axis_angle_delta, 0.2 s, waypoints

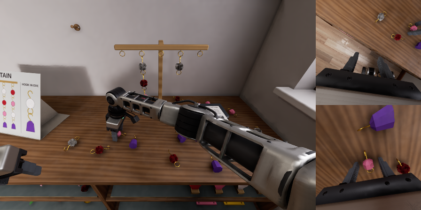R 567 15 797, 8 15 -99, -89 45 0, 56. L 376 240 931, 34 0 -94, 0 -100 0, 56. Base. Head -19 35. Camera 123 -29 1247, 77 -27 -58, -33 -94 0

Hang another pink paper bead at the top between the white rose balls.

right position: 0.0 0.0 0.0; gripper: 2.2
left position: 0.0 0.0 0.0
base: 0.0 0.0 0.0
